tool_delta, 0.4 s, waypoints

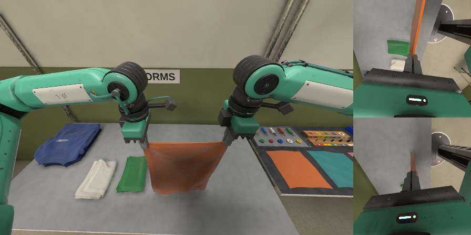R 162 301 240, -1 100 -1, 0 -1 -100, 3. L -105 313 238, 0 100 0, 0 0 -100, 3. Base. Head 0 40. Camera 1561, 0 64 76, 100 0 0

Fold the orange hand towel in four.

R501499510500500501497 L500498510500500501497 B500500500 E499500
